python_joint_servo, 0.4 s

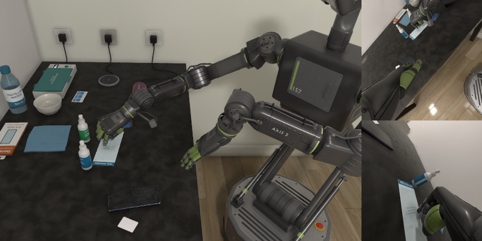R joints 40 44 -28 69 33 -38 -2, 664 -458 19, 35 -29 -89, 93 17 31, 0, tips 21 44 80, 17 47 124, 6 43 75, -10 40 67, -22 38 60. L joints 89 10 -76 73 84 -85 10, 509 -29 163, -24 25 -94, -56 76 34, 28, tips 55 -104 74, 26 -141 100, 4 -153 102, -17 -145 97, -40 -122 85. Torso joints 304. Camera 1026 374 811, -53 -59 -61, -76 65 3
right.servo_j([0.693, 0.772, -0.496, 1.200, 0.578, -0.666, -0.033])
right.gripper.move(0.000)
right.move_thumb(0.021, 0.044, 0.080)
right.move_index(0.017, 0.047, 0.124)
right.move_middle(0.006, 0.043, 0.075)
right.move_ring(-0.010, 0.040, 0.067)
right.move_little(-0.022, 0.038, 0.060)
left.servo_j([1.548, 0.181, -1.329, 1.279, 1.475, -1.489, 0.169])
left.gripper.move(0.028)
left.move_thumb(0.055, -0.104, 0.074)
left.move_index(0.026, -0.141, 0.100)
left.move_middle(0.004, -0.153, 0.102)
left.move_ring(-0.017, -0.145, 0.097)
left.move_little(-0.040, -0.122, 0.085)
torso.move(0.304)

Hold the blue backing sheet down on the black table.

right.servo_j([0.689, 0.767, -0.496, 1.200, 0.560, -0.661, -0.027])
right.move_index(0.017, 0.048, 0.125)
right.move_ring(-0.010, 0.040, 0.066)
left.servo_j([1.548, 0.181, -1.329, 1.277, 1.475, -1.489, 0.169])
left.move_thumb(0.055, -0.104, 0.075)
left.move_index(0.026, -0.143, 0.098)
left.move_middle(0.004, -0.154, 0.102)
left.move_ring(-0.017, -0.145, 0.098)
